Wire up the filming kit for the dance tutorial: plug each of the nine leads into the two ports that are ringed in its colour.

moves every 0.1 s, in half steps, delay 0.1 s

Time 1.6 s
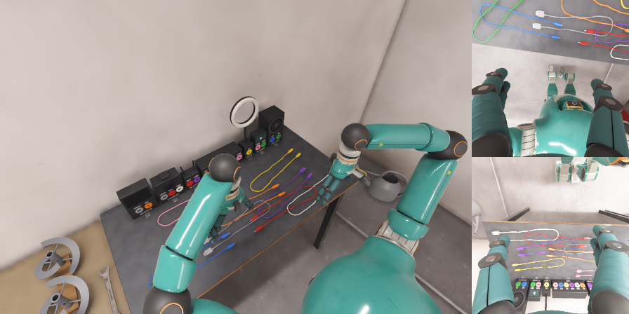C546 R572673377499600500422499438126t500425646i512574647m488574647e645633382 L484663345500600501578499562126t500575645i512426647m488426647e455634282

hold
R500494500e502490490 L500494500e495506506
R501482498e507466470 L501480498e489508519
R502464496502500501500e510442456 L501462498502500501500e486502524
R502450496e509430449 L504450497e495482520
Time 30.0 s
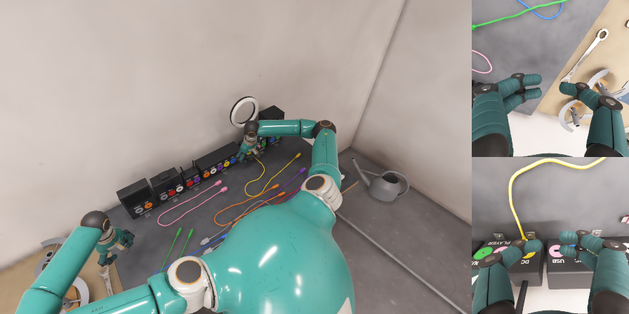C546 R497728466490598516416500445023t500479629i512520631m488520630e577668444 L380710344488599507448500415024t500521630i512480631m488480631e388641266

R425498396498532499500e414514513
R425498396499534502500e405516508
R425502396497534501500
R426498399498536499500
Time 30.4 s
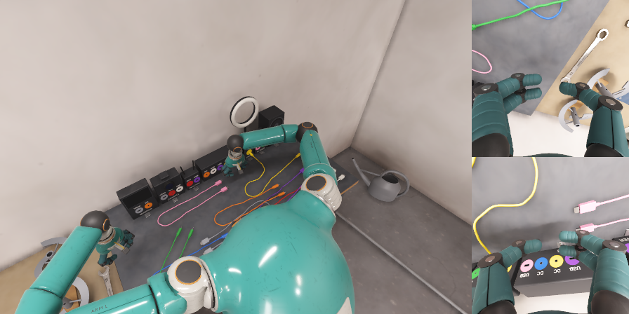C546 R482728444494598518406500466023t500479629i512520631m488520630e559671447 L380710344488599507448500415024t500521630i512480631m488480631e388641266

R429498398498536499500
R428500395500536500500
R427500397500536500500e384502465
R426498399499536502500e386480460
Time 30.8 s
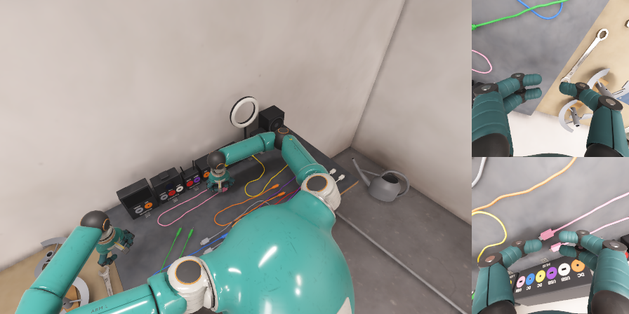C546 R466727422499598518400500492023t500479629i512520631m488520630e534676443 L380710344488599507448500415024t500521630i512480631m488480631e388641266

R426498399499534502500e389482450
R428502400497530501500e395478441
R428502400499526502500e402480431
R431508403499524502500e412496425
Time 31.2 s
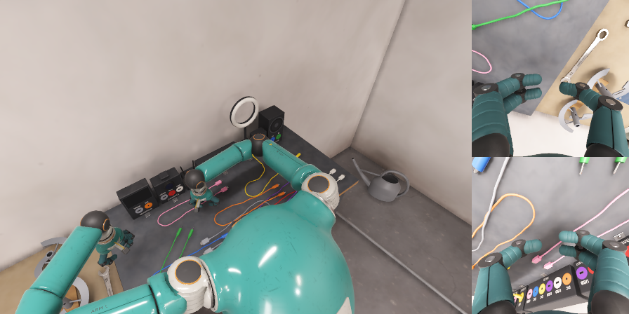C546 R450727399503598517401500517023t500479629i512520631m488520630e509672432 L380710344488599507448500415024t500521630i512480631m488480631e388641266

R441516415499518502500
R453520431499512502500
R465516452499508502500
R478512472
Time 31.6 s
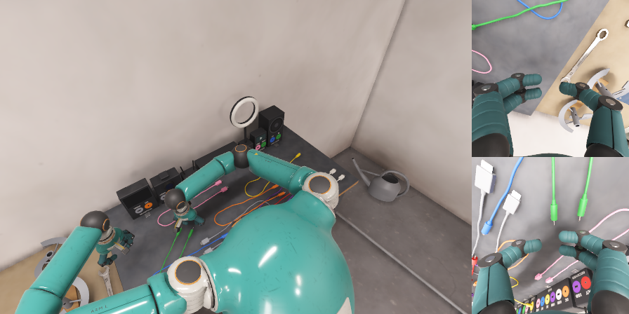C546 R437730380506598517405500531023t500479629i512520631m488520630e493672417 L380710344488599507448500415024t500521630i512480631m488480631e388640266

R489506486
R496502494500498500500
R498500499
hold
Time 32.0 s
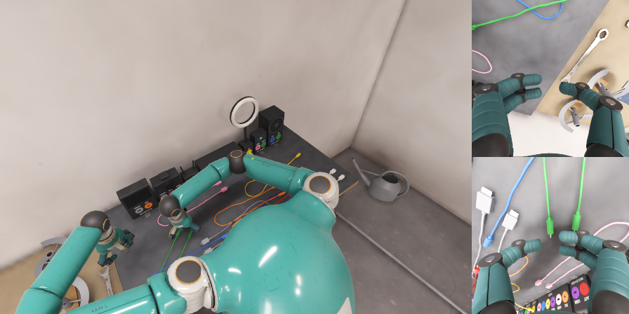C546 R434732376506598516405500532023t500479629i512520631m488520630e490673413 L380710344488599507447500415024t500521630i512480631m488480631e388640266

hold
R500520500
R500538500500498500500
R502546501
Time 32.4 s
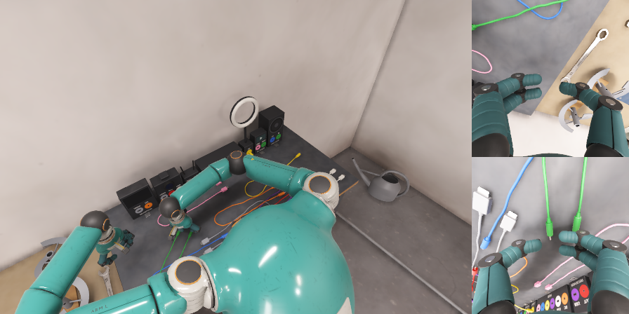C546 R434735376506598516405500531023t500479629i512520631m488520630e490674412 L380710344488599507448500415024t500521630i512480631m488480631e388640266

R502544501499498502500
R500538500
R500528500t500505500i500496500m500496500
R500520500i500495500m500495500
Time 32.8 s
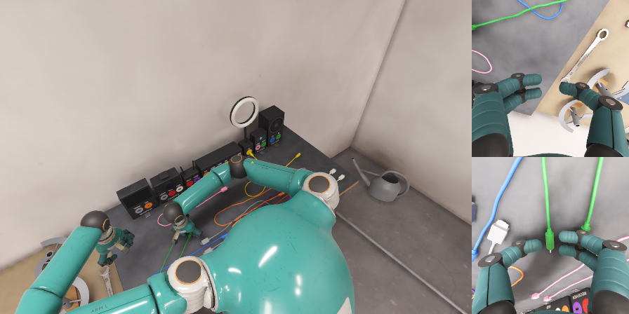C546 R434743376505599516405500530023t500479629i512520631m488520630e490680412 L380710344488599507448500415024t500521630i512480631m488480631e388640266

R500516500t500505500i500495500
R500510500t500503500i500495500m500495500
Rt500502500i500495500m500495500
Rt500502500i500496501m500495500
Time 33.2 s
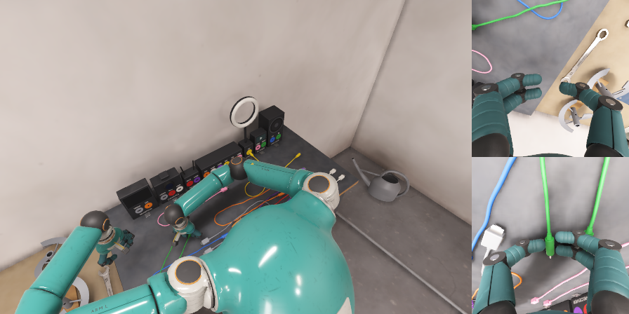C546 R434746376504599516405499531012t500485629i512514629m488514630e491681411 L380710344488599507448500415024t500521630i512480631m488480631e388640266

R502504501t500503500i500496501m500495500
Rt500499500i500501501m500499500
Rt500506496i500496498m500495497
Rt500513491i500491495m500490493
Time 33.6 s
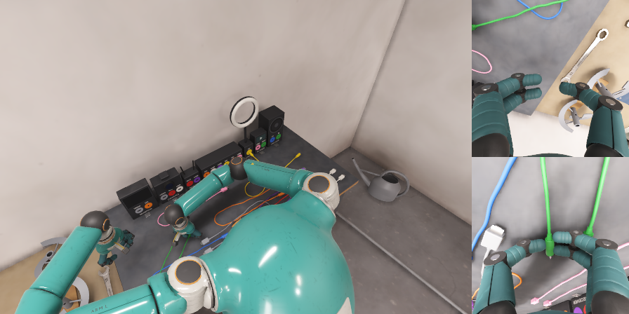C546 R434746376504599516405499530009t500485630i512511629m488511631e491681412 L380710344488599507448500415024t500521630i512480631m488480631e388640266

Rt500518487i500486492m500485490
Rt500516489i500487493
Rt500517489i500486493m500485492
R502500501
R503482504
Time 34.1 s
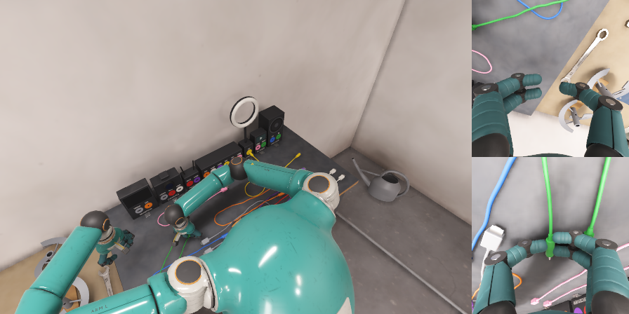C546 R434746376504599516405499530005t500488628i512510628m488510629e491682412 L380710344488599507447500415024t500521630i512480631m488480631e388640266

R506460507t500517488i500485492m500484491e499470511
R516442517501496498500t500515491i500487494m500486493
R531436528501494498500t500513492i500489495m500488494
R549438545500490500500
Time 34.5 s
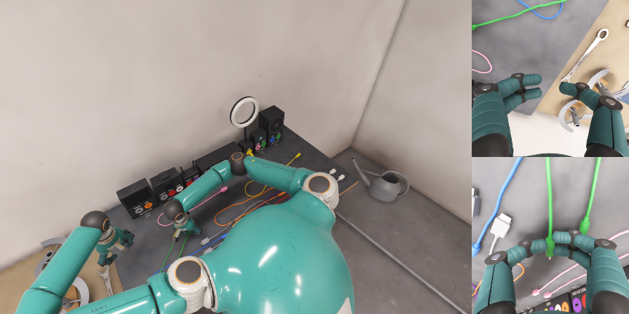C546 R436739378505599516404500529005t500488628i512510629m488510630e492676414 L380710344488599507448500415024t500521630i512480631m488480631e388641266

R564446561498488499500i500489494m500488493
R577466572498486499500t500514491i500488494m500487493
R581486576498484499500t500516489i500487492m500485491
R582498579499484497500t500518487i500485491m500484490
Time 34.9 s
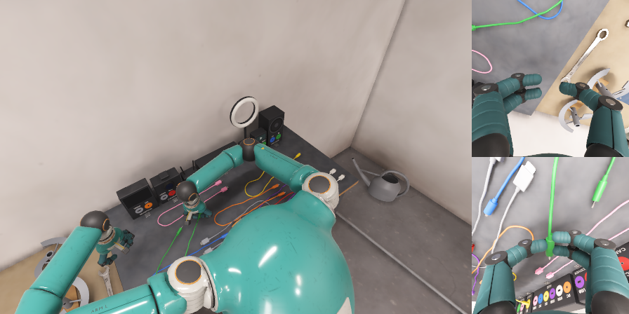C546 R449727390503599516402499521005t500488629i512510630m488510630e504671429 L380710344488599507447500415024t500521630i512480631m488480631e388640266

R580500578501482498500t500519487i500484491m500483490
R583502577500480500500t500517488i500485492m500484491e607488550
R581500576498480499500t500514491i500488494m500487493
R582500579499480497500
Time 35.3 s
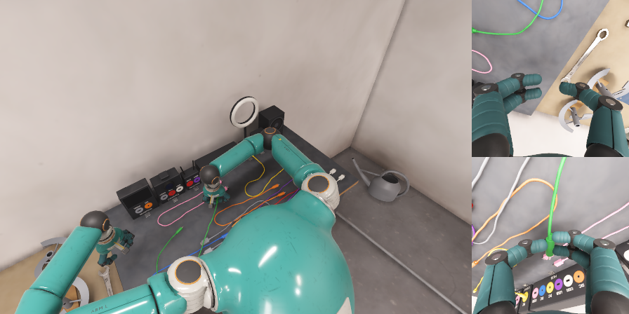C546 R466727407500599516400499507005t500488629i512510630m488510631e527670442 L380710344488599507448500415024t500521630i512480631m488480631e388641266

R580500578500480500500
R582502579500478500500
R584500580501478498500
R582500579499478497500
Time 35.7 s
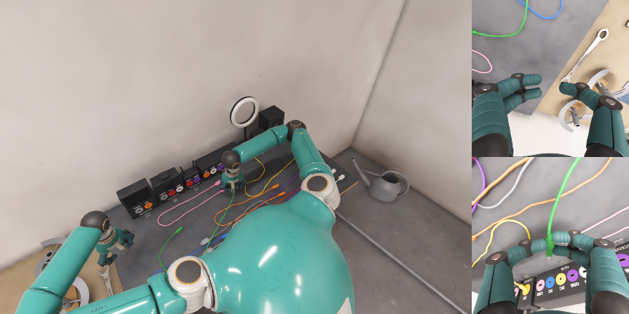C546 R484727425498599516400499491005t500488629i512510631m488510631e553667447 L380710344488599507447500415024t500521630i512480631m488480631e388641266

R582500579498478499500
R580500578500478500500e609468476
R584500580500476500500e601464468
R582502579500478500500
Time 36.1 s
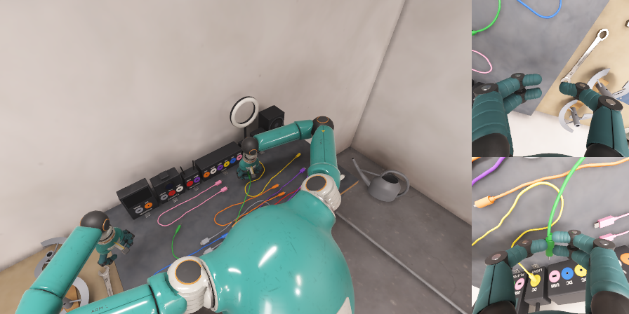C546 R502727442496599515403499475005t500488629i512510631m488510631e578662444 L380710344488599507447500415024t500521630i512480631m488480631e388641266

R582500579501478498500
R584500580501478498500
R585500578500480500500
R585500578500480500500
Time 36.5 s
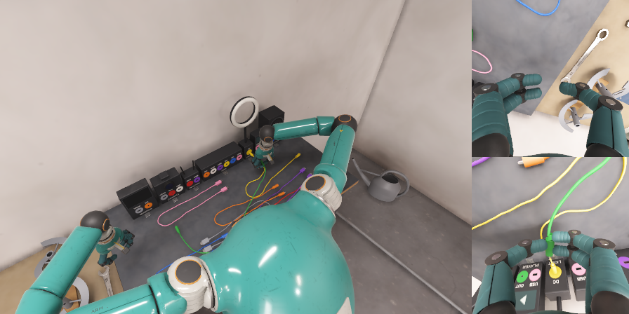C546 R520727459494599514409500459005t500488629i512510631m488510631e596656436 L380710344488599507447500415024t500521630i512480631m488480631e388641266

R582500579501480498500
R582500579501482498500
R582502579500484500500
R583506577500484500500
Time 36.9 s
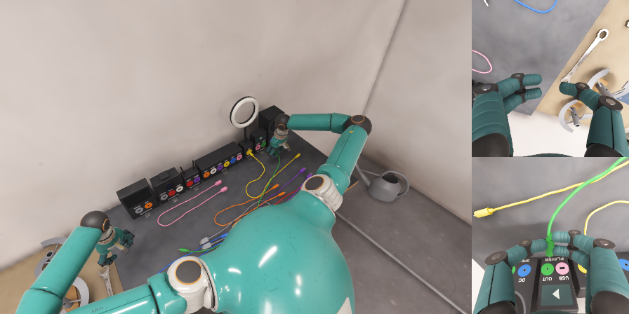C546 R538727476492599512415500447005t500488629i512510631m488510631e604652430 L380710344488599507448500415024t500521630i512480631m488480631e388641266

R579510575501486498500
R567518569501490498500e492508507
R547524560501492498500
R522520546
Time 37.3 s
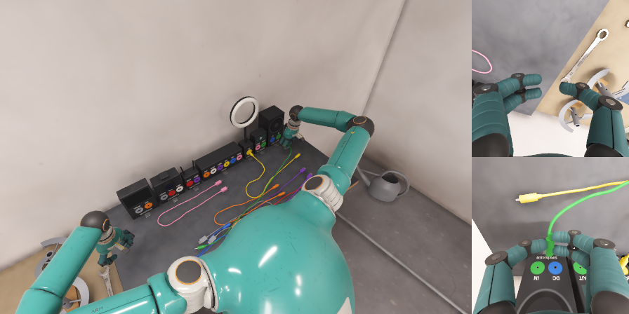C546 R554730492490599510421499439005t500488629i512510631m488510631e605653430 L380710344488599507447500415024t500521630i512480631m488480631e388640266

R502518528
R494508517
hold
R499500502
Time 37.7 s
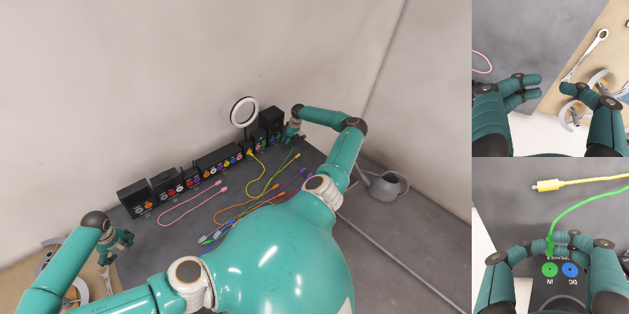C546 R557733500491599511422499437005t500488629i512510631m488510631e601657433 L380710344488599507448500415024t500521630i512480631m488480631e388640266

hold
hold
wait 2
R490500513
R479502526498500499500
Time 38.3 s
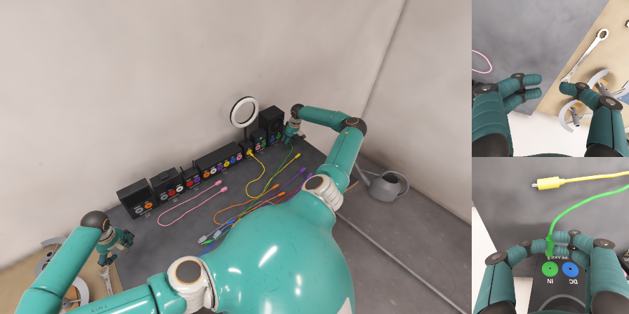C546 R557733500491599511422500437005t500488629i512510631m488510631e601657433 L380710344488599507448500415024t500521630i512480631m488480631e388640266

R476504528496500498500
R478506527 L500500500
R486510520
R491512514
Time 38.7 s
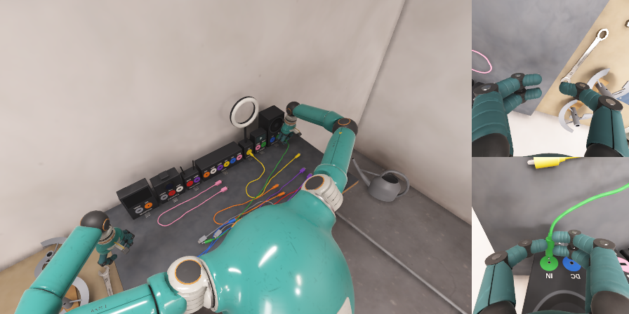C546 R552734505491599509422499437005t500488629i512510631m488510631e595661437 L380710344488599507448500415024t500521630i512480631m488480631e388640266

R493510510
R493504510
R493502510
R496502509
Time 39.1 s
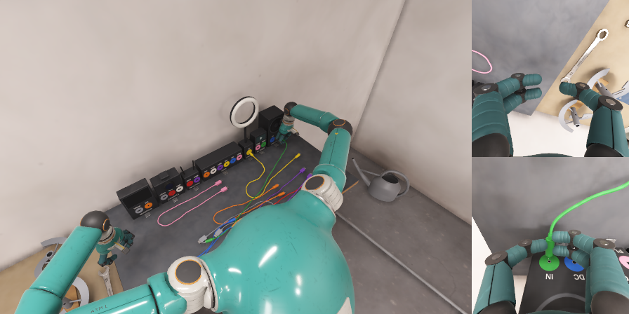C546 R550736508491599509422499437005t500488629i512510631m488510631e591663439 L380710344488599507447500415024t500521630i512480631m488480631e388640266

R494500508
R493498510
R495498511t500515490i500488492m500486492
R492498512t500517488i500486491m500485491
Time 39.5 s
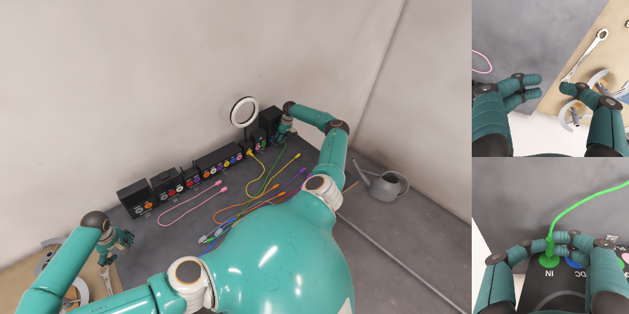C546 R549736510491599509422499437005t500488629i512510631m488510631e589664440 L380710344488599507447500415024t500521630i512480631m488480631e388640266

Rt500518487i500485490m500483490
R497500507t500519486i500484490m500483489
hold
hold
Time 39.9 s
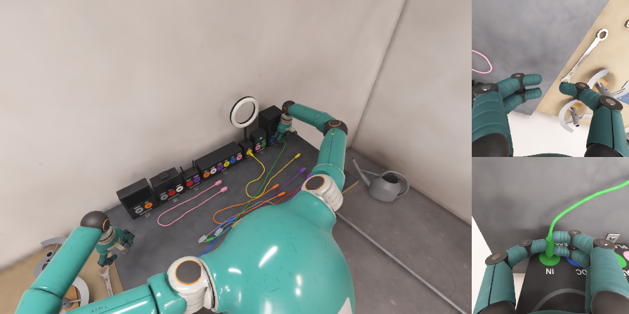C546 R549736510491599509422499437004t500488629i512510631m488510631e588665441 L380710344488599507447500415024t500521630i512480631m488480631e388640266

hold
R493498510
R491498514t500521484i500482488m500481487
R488498516m500480487
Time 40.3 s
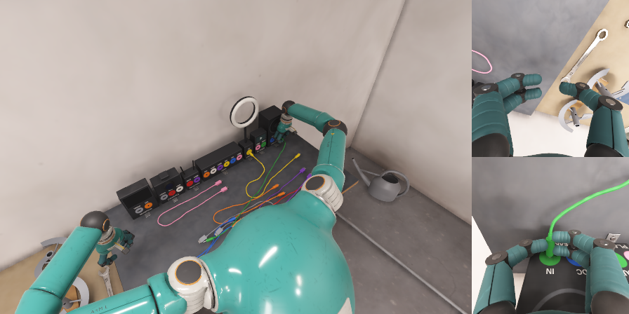C546 R548736511492599509422499437004t500488629i512510631m488510631e588665441 L380710344488599507447500415024t500521630i512480631m488480631e388640266

R486498520502500501500
hold
hold
R494500508
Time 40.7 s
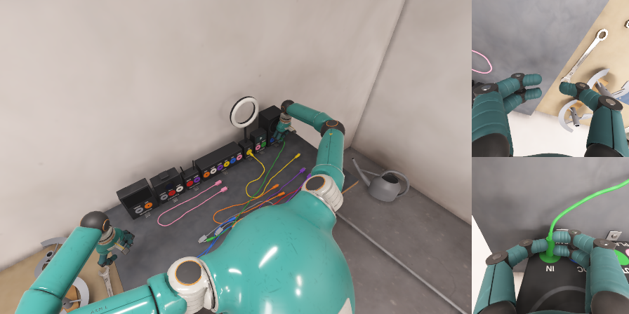C546 R548736512492599509422499437004t500489629i512510631m488510631e586666441 L380710344488599507447500415024t500521630i512480631m488480631e388640266

R497500505
R496500503
hold
hold
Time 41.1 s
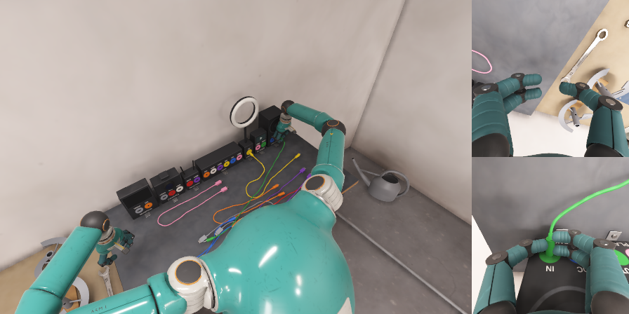C546 R548736512492599509422499437004t500489629i512510631m488510631e587665441 L380710344488599507448500415024t500521630i512480631m488480631e388640266

hold
R499500502
R500500500t500515489i500487492m500486491
Rt500503497i500499497m500498497
Rt500493501i500507500m500507500
Rt500492501i500509500m500509500
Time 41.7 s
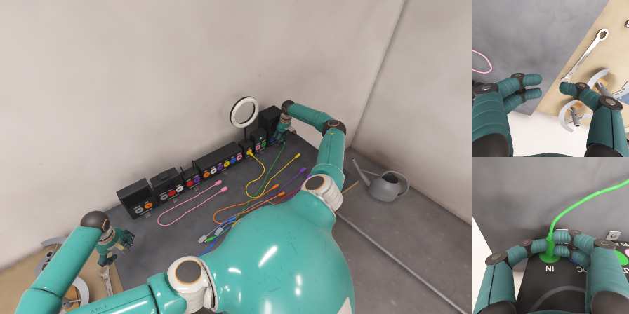C546 R548736512491599510422499437006t500488629i512511630m488511631e587665441 L380710344488599507448500415024t500521630i512480631m488480631e388640266

Rt500492501i500508501m500509500
Rt500496500m500505500
R501496498t500499500i500501500m500501500
R503480493
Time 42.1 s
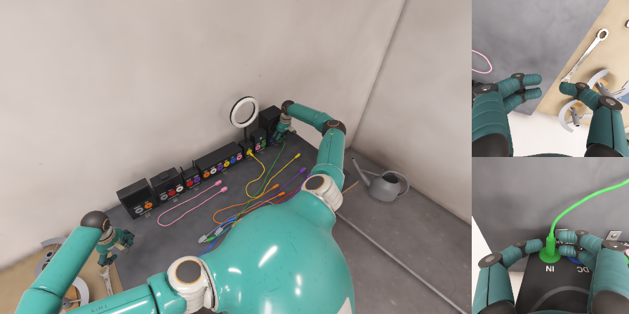C546 R548736512491599510422499437022t500480630i512519631m488519631e587665441 L380710344488599507448500415024t500521630i512480631m488480631e388640266

R504460486t500499500i500501500m500501500
R494454471
R479458455e527462486
R460466435498502499500
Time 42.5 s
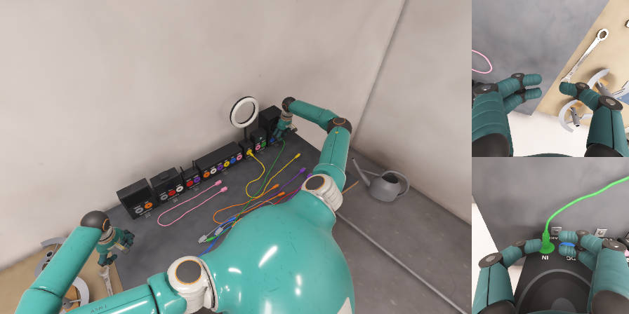C546 R547728507491599510422500437023t500480630i512520631m488520631e591661439 L380710344488599507448500415024t500521630i512480631m488480631e388640266

R445472421496502498500
R436474410496502498500
R431474403496502500500
R429474402496502500500
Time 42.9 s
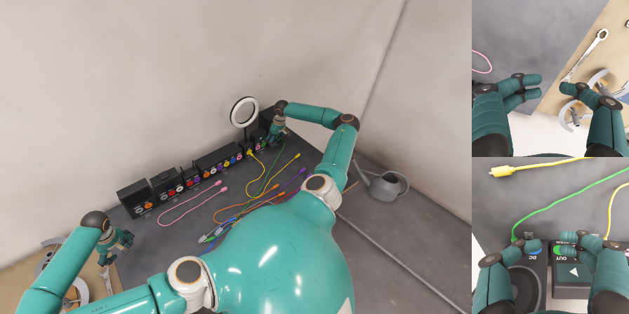C546 R535722489493599509421500439024t500479630i512520631m488520631e595655436 L380710344488599507448500415024t500521630i512480631m488480631e388640266

R430472405496502498500
R429472402495502497500
R429472402495504497500e471492515
R430474400495504497500e463492518
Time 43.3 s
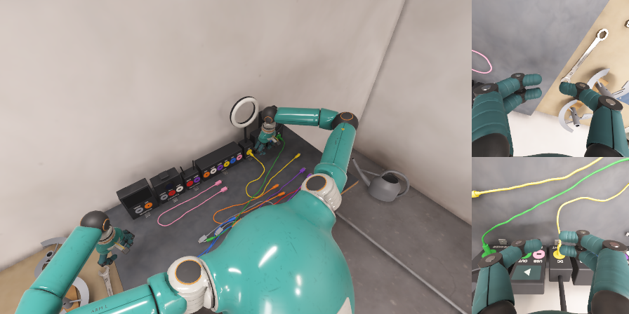C546 R520716467495600507420500440024t500479630i512520631m488520631e594653437 L380710344488599507448500415024t500521630i512480631m488480631e388640266

R428474400e455496521
R429472402496502500500e448496522
R429474402495504497500e431496525
R431472403495504497500
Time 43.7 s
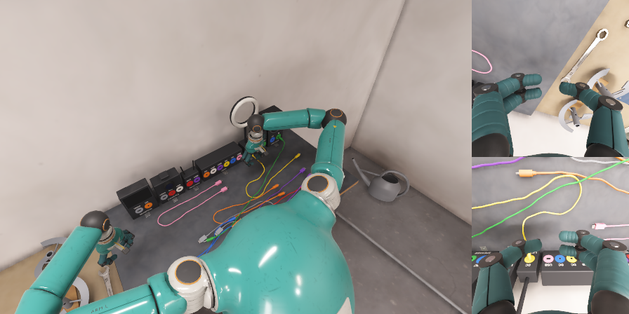C546 R505710446497600505419500442024t500479630i512520631m488520631e584652441 L380710344488599507448500415024t500521630i512480631m488480631e388640266

R430472400495502497500
R430472400495502497500
R429474402496504498500
R433474404e395486501
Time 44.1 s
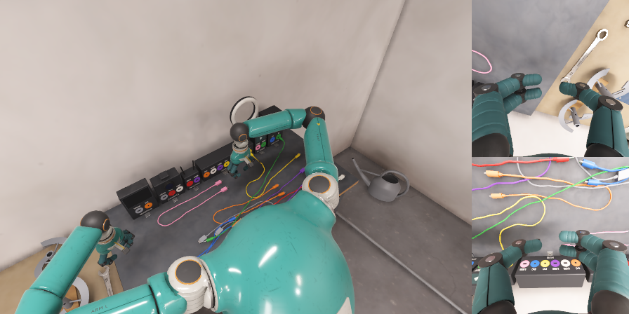C546 R491704424499600502418500443024t500479630i512520631m488520631e565651446 L380710344488599507448500415024t500521630i512480631m488480631e388640266

R433474404496502500500e397478493
R442478417
R452482433
R467486453498500499500
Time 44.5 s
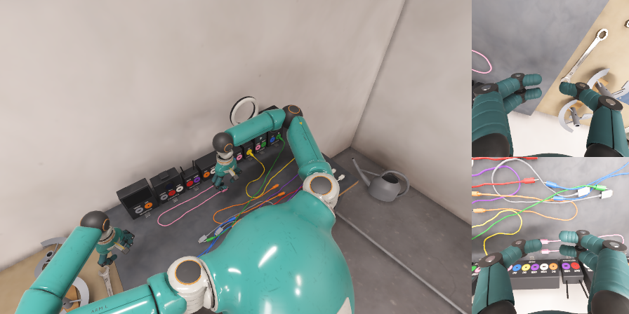C546 R477699405500600500417500444024t500479630i512520631m488520631e543647445 L380710344488599507448500415024t500521630i512480631m488480631e388641266

R479492470
R488496483
R496498494
hold
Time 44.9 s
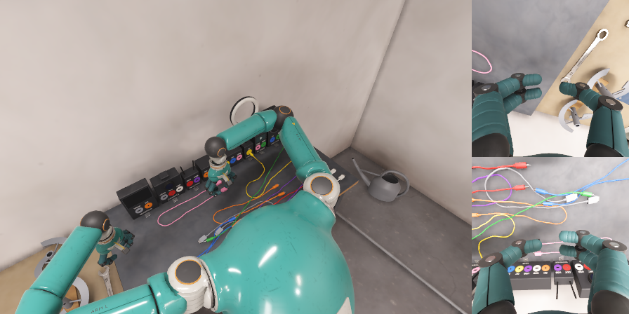C546 R473697399500600500417500444024t500479630i512520631m488520631e533646442 L380710344488599507447500415024t500521630i512480631m488480631e388641266

R500500500
hold
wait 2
R506516496502516501500
R512532493504532502500
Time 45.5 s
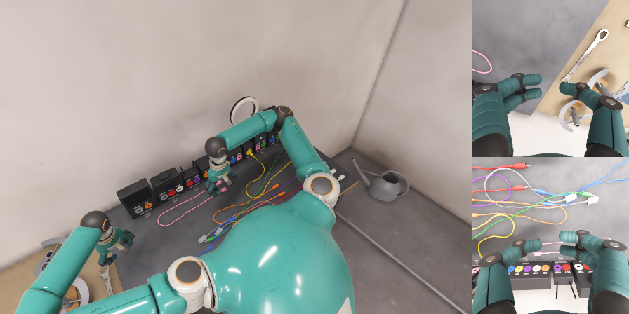C546 R473698399500600500416500446024t500479630i512520631m488520631e533646442 L380710344488599507448500415024t500521630i512480631m488480631e388641266

R517544488504552502500
R518550486505566503500
R518550486506574501500
R516546485507578499500e486504498
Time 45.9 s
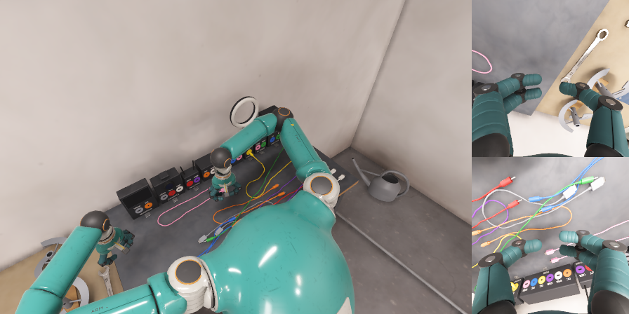C546 R477707396499600504401500484024t500479630i512520631m488520631e534648443 L380710344488599507448500415024t500521630i512480631m488480631e388641266

R515544487507580499500e482506496
R515544487507578499500e480510495
R514544489508578497500
R514544489506580496500
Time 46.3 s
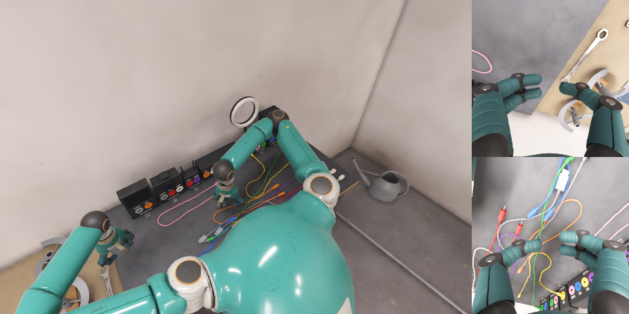C546 R480717394504600509409500542024t500479630i512520631m488520631e530650442 L380710344488599507447500415024t500521630i512480631m488480631e388640266

R518544486504578495500
R521542483504576495500
R524540482504566495500
R526536482503556495500e492518498
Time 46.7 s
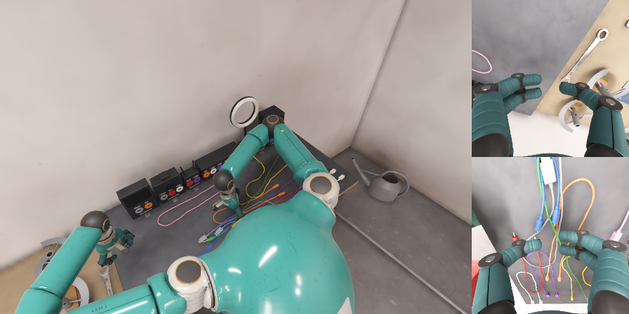C546 R484727391512599508446500584024t500479630i512520631m488520631e526655441 L380710344488599507448500415024t500521630i512480631m488480631e388640266

R524526482502538496500
R518518486501520498500
R511510492500510500500
R505504498
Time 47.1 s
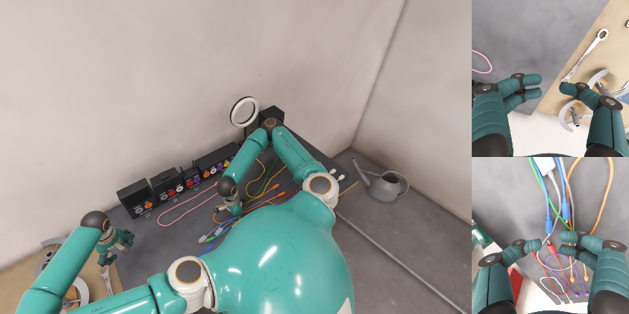C546 R489732387516599506468500595024t500479630i512520631m488520631e525659441 L380710344488599507447500415024t500521630i512480631m488480631e388641266

R502502501
hold
hold
hold
R501518498496502509500
